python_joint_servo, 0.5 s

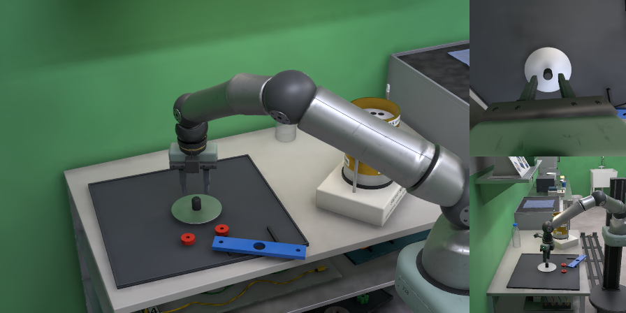R joints 33 60 -38 73 35 56 38, 408 -535 808, -4 -8 -100, -92 38 0, 42. Torso joints 466. Camera 820 860 1761, -30 -81 -51, -93 36 -2
arm.servo_j([0.572, 1.039, -0.671, 1.275, 0.602, 0.983, 0.669])
arm.gripper.move(0.042)
torso.move(0.466)

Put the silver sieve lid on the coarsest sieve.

arm.servo_j([0.580, 1.092, -0.651, 1.276, 0.629, 0.929, 0.659])
